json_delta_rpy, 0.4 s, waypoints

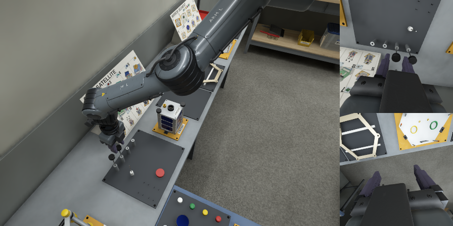R 170 -440 278, 0 0 -100, 0 -100 0, 94. L 402 561 141, 0 0 -100, 1 100 0, 37. Base. Camera 21 858 862, 27 -59 -76, -90 -43 0

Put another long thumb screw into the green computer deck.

{"left": {"position": {"x": -0.3, "y": 0.2, "z": -8.8}, "rotation": {"roll": 0.3, "pitch": 0.1, "yaw": 0.2}}, "base": {"forward": 0.1, "left": 0.0, "turn_left": 0.0}}
